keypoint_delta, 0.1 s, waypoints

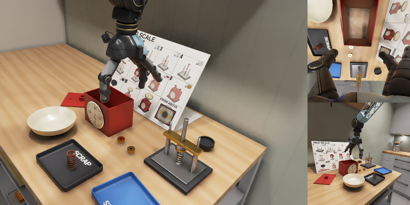R -59 347 697, 1 100 1, 70 -1 72, 124, tips 0 -75 176, 30 125 157, 0 73 178, -30 125 156. Camera 514, 5 49 87, 100 -9 0

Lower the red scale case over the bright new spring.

R461512533497502501505497507t500500500i500500500m500500500
